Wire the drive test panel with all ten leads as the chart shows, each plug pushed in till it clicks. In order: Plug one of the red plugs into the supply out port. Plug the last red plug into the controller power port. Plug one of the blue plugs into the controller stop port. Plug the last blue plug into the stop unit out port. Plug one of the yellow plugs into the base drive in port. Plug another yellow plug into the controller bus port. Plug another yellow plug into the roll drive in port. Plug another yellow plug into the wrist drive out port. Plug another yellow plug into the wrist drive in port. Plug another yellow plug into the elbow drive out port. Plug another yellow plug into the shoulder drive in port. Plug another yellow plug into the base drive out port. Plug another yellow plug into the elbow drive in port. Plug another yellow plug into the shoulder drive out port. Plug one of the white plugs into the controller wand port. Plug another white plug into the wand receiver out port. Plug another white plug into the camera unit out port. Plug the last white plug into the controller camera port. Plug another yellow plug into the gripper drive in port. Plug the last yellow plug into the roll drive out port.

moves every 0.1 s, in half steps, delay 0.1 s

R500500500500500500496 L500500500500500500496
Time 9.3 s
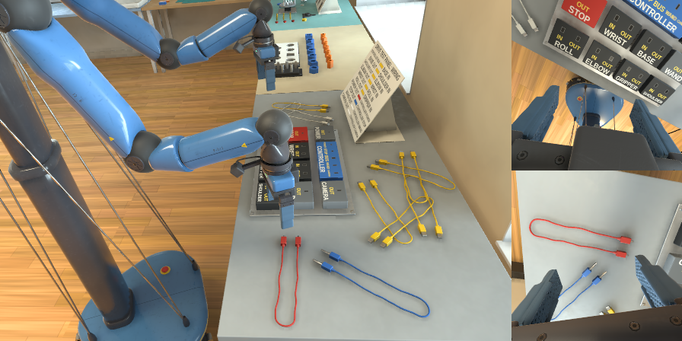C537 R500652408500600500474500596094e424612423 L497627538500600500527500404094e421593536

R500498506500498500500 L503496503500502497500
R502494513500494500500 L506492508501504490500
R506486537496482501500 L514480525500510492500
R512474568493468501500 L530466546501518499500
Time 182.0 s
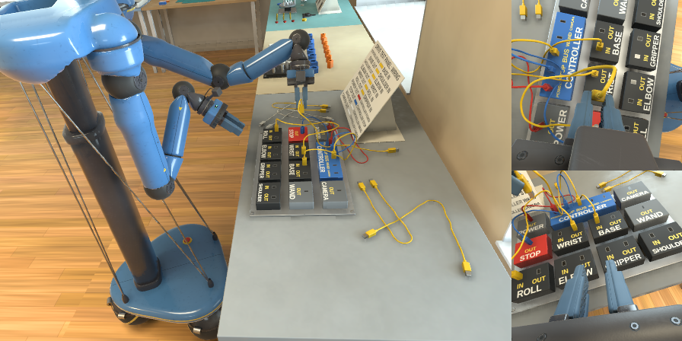C537 R473660520578561484479502402024e405678475 L527654540497587450400501506015e455631574

hold
hold
hold
hold
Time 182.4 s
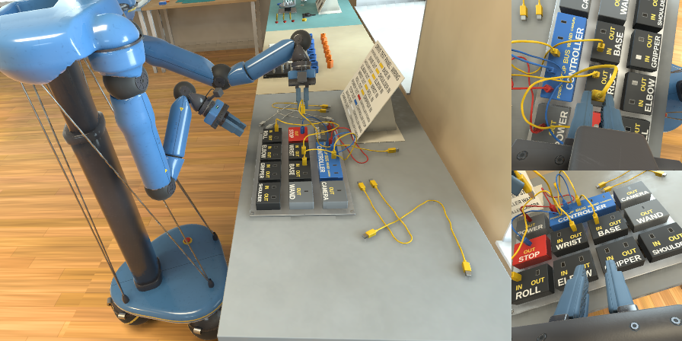C537 R474660520578561485479502402024e405678475 L528654539497587450400500506015e455631574

hold
hold
hold
hold
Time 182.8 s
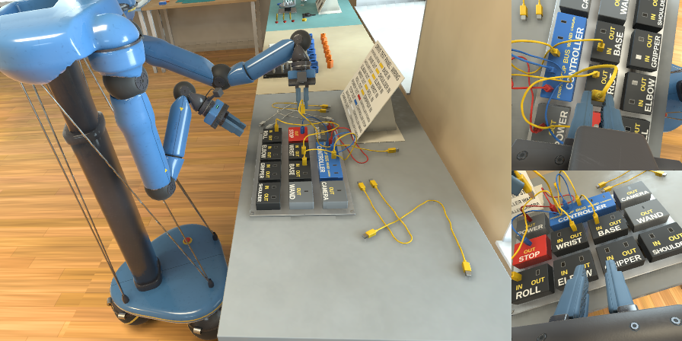C537 R474660520577561485479502402024e405678475 L528654539497587450400500506015e455631574

L499504501
L500512500
L500532500
L501552499
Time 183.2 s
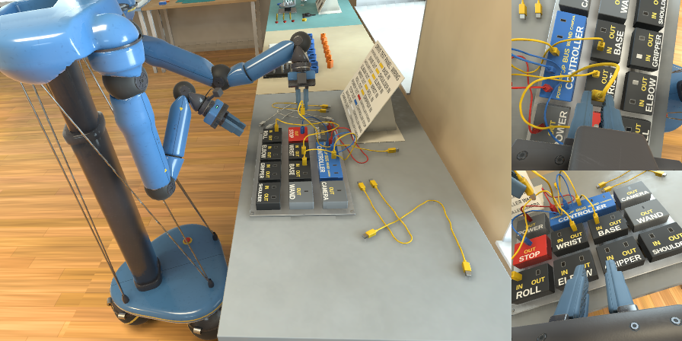C537 R474660520578561485479502402024e405678475 L528656540497587450400500506015e454631574

L501572499
L500582500
L500574500500500500500
L500560500
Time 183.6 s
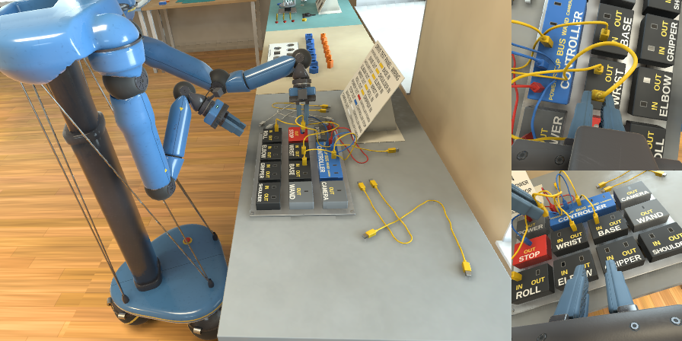C537 R474660520577561485479502402024e405678475 L528672539496587450400500507015e452636574

L500538500
L500518500
L500506500
hold
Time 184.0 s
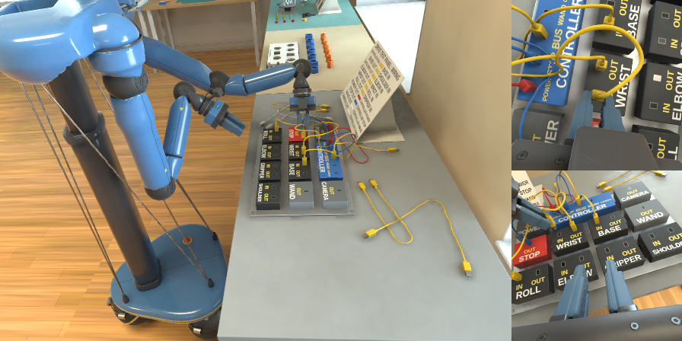C537 R474660520577561485479502402024e405678475 L528680539497587450400500507015e451638574

hold
hold
hold
hold
L501498499
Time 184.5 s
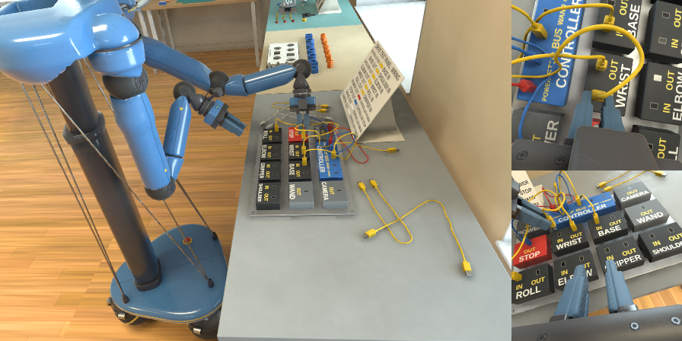C537 R474660520577561485479502402024e405678475 L528680539497587450400500507015e451638574

hold
hold
hold
L499514501494500500500
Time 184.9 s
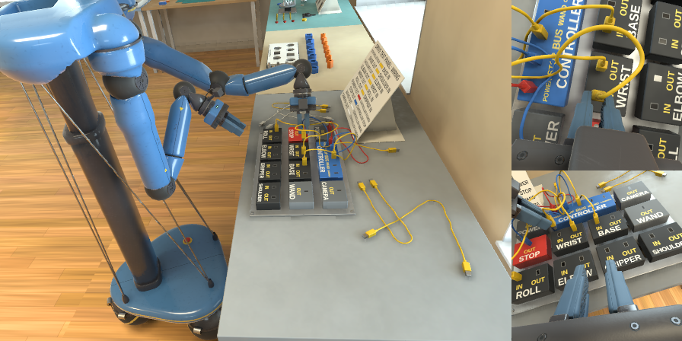C537 R474660520577561485479502402024e405678475 L528680539497587450400500507015e451637574

L499526504490502502500
L497528506490502502500
L500522503494500500500
L499522501
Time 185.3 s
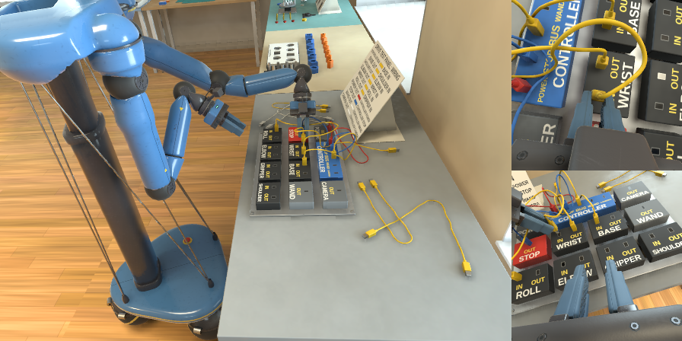C537 R474660520577561485479502402024e405678475 L528685540495583445400500508015e451638575

L499518499
L499512499
L500508500
L500508500
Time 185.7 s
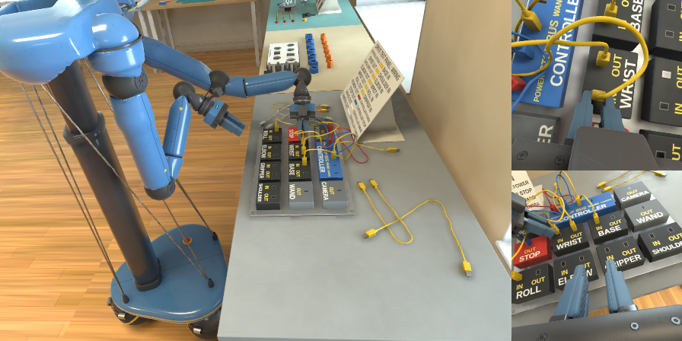C537 R474660520578561485479502402024e405678475 L528687540496583445400500507015e451638576

hold
hold
L500514500
L500522500503500503500
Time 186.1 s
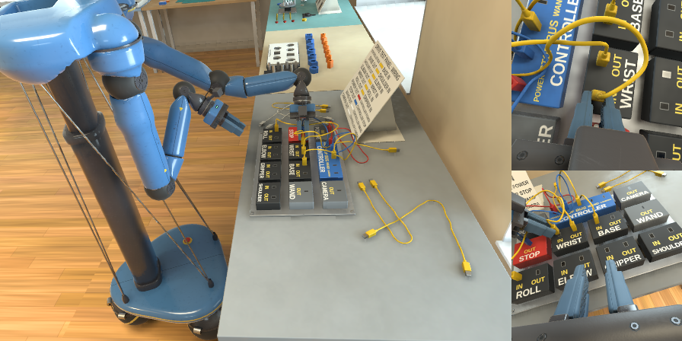C537 R474660520578561485479502402024e405678475 L528687540496583444400500507015e451638576

L501528499
L500532500504500504500
hold
L499530499
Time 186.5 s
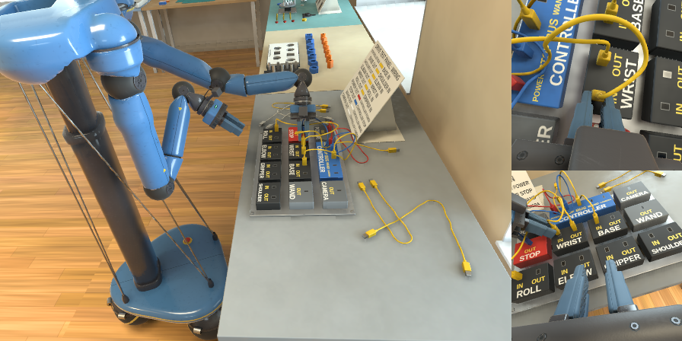C537 R473659520578561485479503402024e405678475 L528688540495582444400498507015e452635576

hold
hold
L499528499508500500500
L500528497510500498500
L500526497513500498500
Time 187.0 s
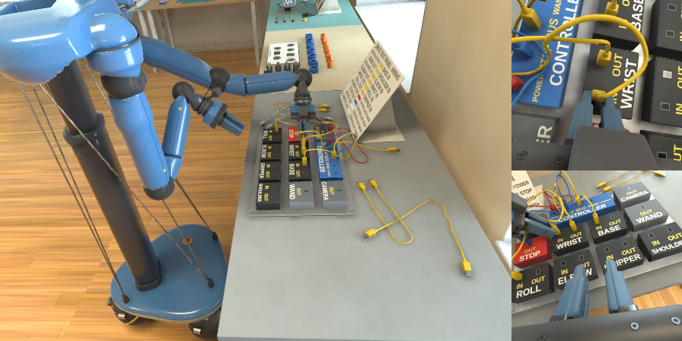C537 R473660520578561485479503402024e405678475 L528688540495583445400499507015e452636576

L500524497517500497500
L500522497516500498500
hold
L500514500506500500500
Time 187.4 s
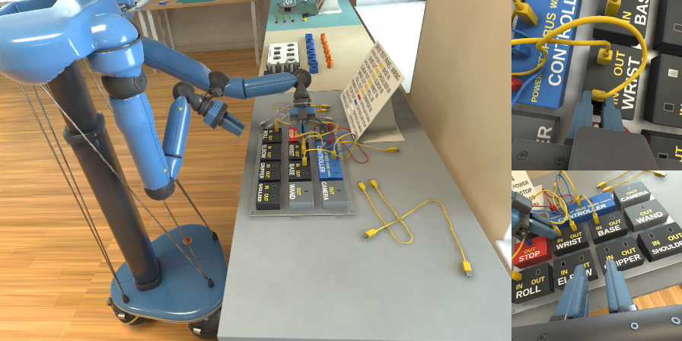C537 R474660520578561485479503402024e405678475 L528689540497588452400500507015e451638574

hold
hold
L500506500
L500498500503500500510
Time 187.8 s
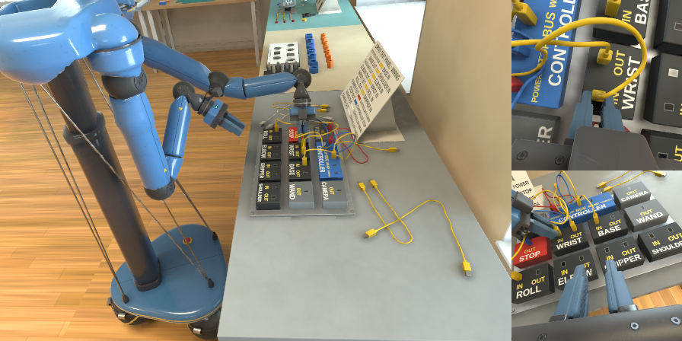C537 R474660520578561485479503402024e405678475 L528689540497588453400500507015e451638573

L500496500503500500507
hold
hold
hold
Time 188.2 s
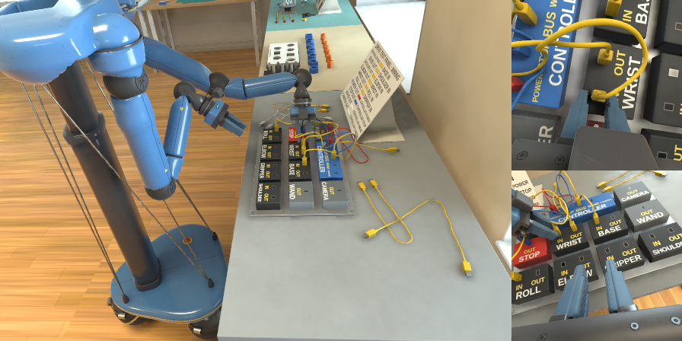C537 R474660520577561485479502402024e405678475 L528689540497589454400500507025e450638573

hold
hold
hold
hold
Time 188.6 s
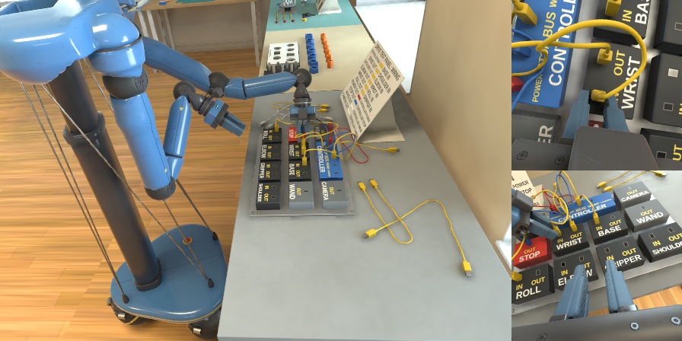C537 R474660520577561485479502402024e405678475 L528689540497589454400500507022e450638573

R508500500500500500535 L499484507500500500503
R523502503 L500466514
R555506506499498501500 L502446521
R586508509500494503500 L502430527
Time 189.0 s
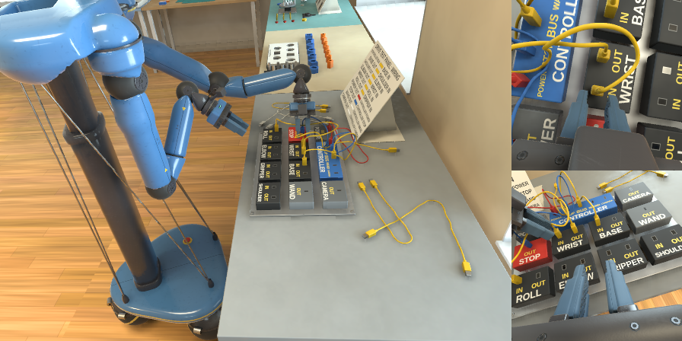C537 R478660520577561485479502402024e406678476 L528684542497589454400500507025e450638574

R612510511500494503500 L499428527500498500500
R627512513500494503500 L493440527500498497500
R633512513500492503500 L482458553500494489500
R632510511499492501500 L473476582498490482500
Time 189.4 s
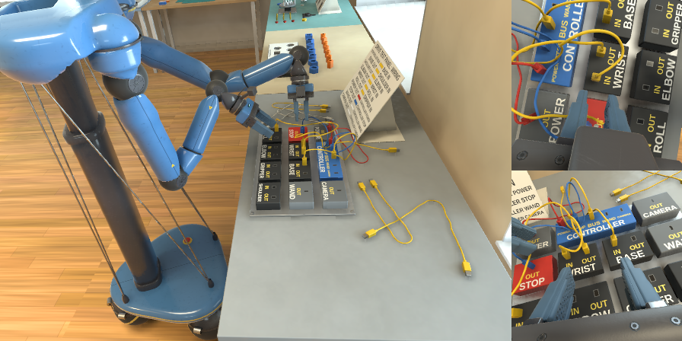C537 R508663522576564489484501401059e418677487 L527668551502589454400505504025e449641578

R630510513499492501500 L463480606497488477500
R632510514500492503500 L459478619498488476500
R632510514500492503500 L458478624498488473500
R630512513500492500500 L459480619498488473500
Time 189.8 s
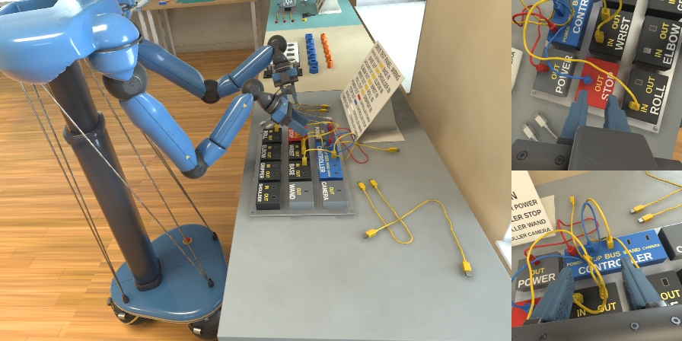C537 R533666525575566492488500401059e431673493 L519664573521586454402521496025e440651587

R619510510500494500500 L463482609500488477500
R601508509500494503500 L468484592500488480500
R565504508 L479490561500492486500
R533500504 L490494530
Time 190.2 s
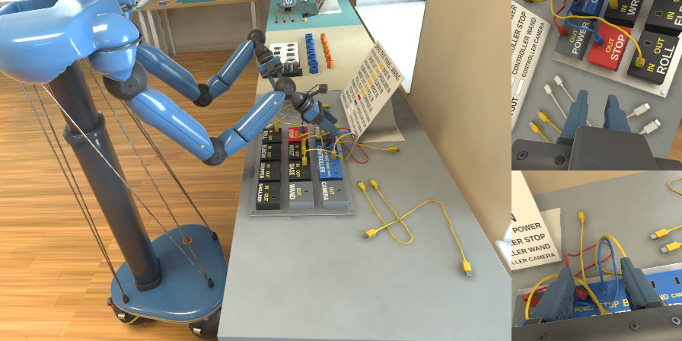C537 R558668527574567494493500400059e449664497 L512660595539581456408538487025e428659598

L496496510500500497500
hold
hold
R500500500
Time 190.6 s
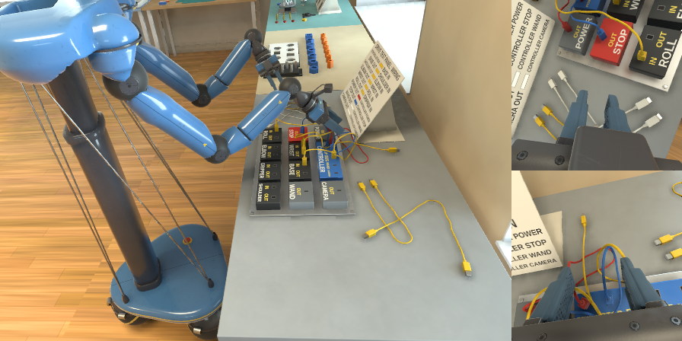C537 R560668527574567495493500400059e451662498 L511660597541580456409540487025e427660599

hold
hold
R500500500
R501500499
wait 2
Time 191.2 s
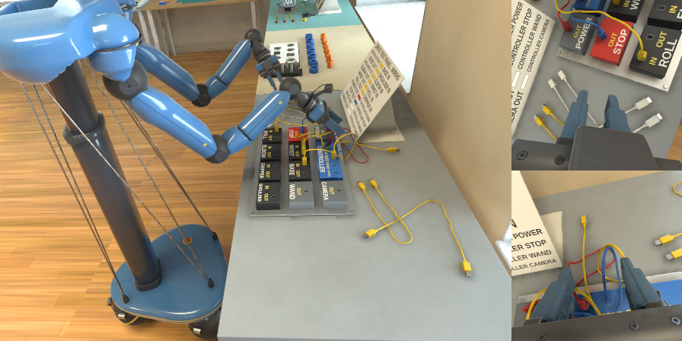C537 R560668527574567495493500400059e452662498 L511660597541580456409539487025e427659599

hold
B502500500
B506499500
B512499499
B518499499
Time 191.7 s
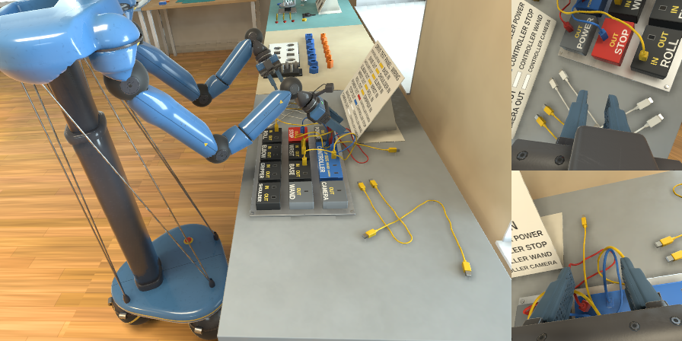C537 R562668527574567495493500400059e453662498 L512659597541580456409540487025e428659599

B523499500
B527499500
B529499499
L500500500 B529498499
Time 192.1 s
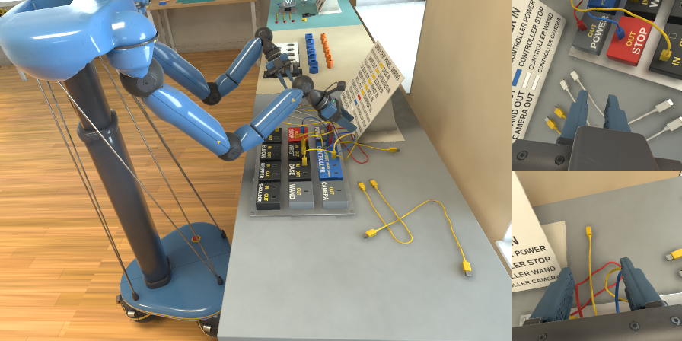C537 R573668529574567495493500400059e462662500 L524660600541580456409539487025e437659602

B528498499
B525499499
B521499500
B517499500
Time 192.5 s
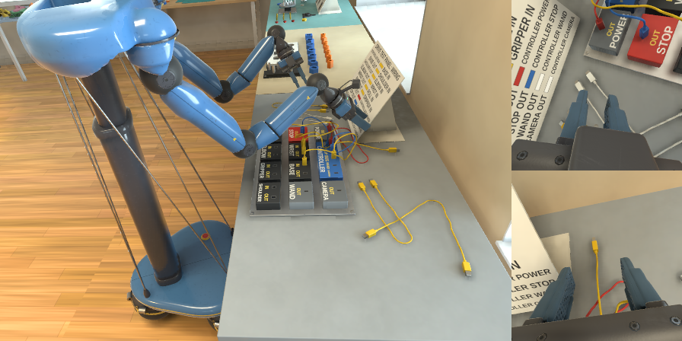C537 R585669531574567495493500400059e474662503 L536660602541580456409539487025e450659604

B511499500
B505500500
hold
hold
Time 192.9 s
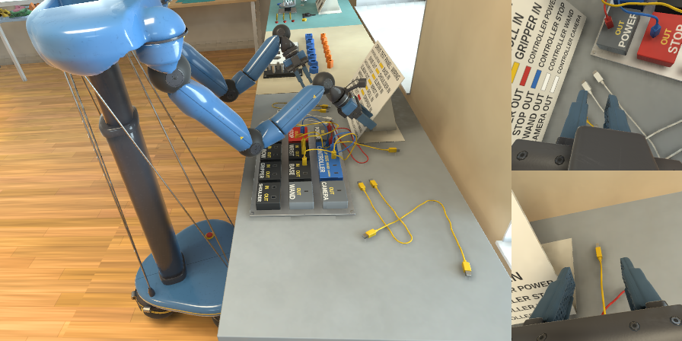C537 R589669532574567495493500400059e479662504 L540660603541580456409539487025e455659605

hold
hold
hold
R504508499500500500465
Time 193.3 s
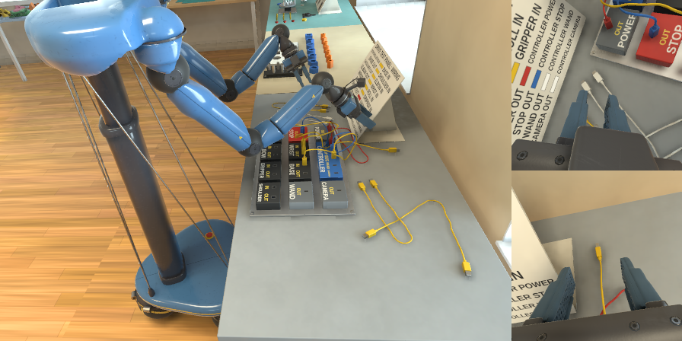C537 R588668532574567495493500400059e479662504 L539660603541580456409539487025e455659605

R508520500
R520546500
R531572500
R535584498
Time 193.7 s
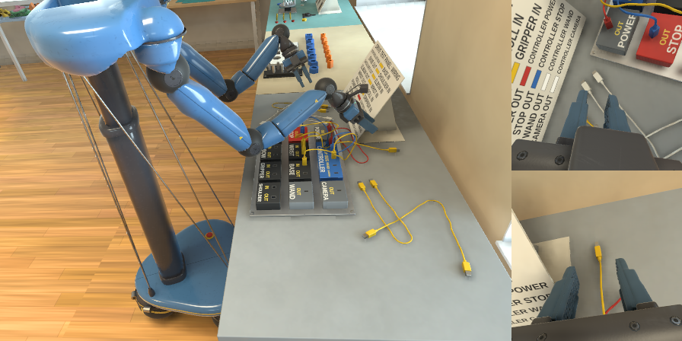C537 R592676532574567494493500400041e480662504 L539660603541580456409540487025e455659605

R535582498500498500500
R524556498
R511528500
hold
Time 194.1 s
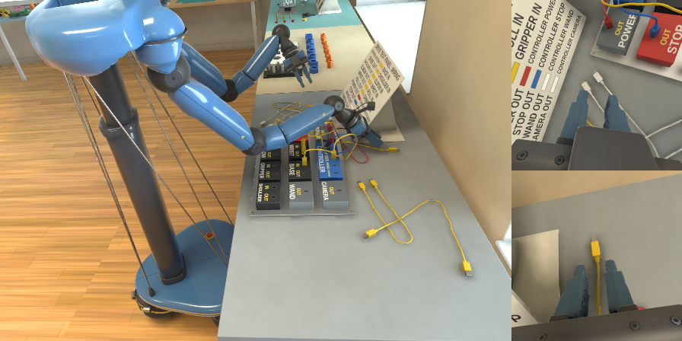C537 R598691532574567495493500400024e482661503 L540660603541580456409539487025e455659605

hold
R500500500
hold
hold
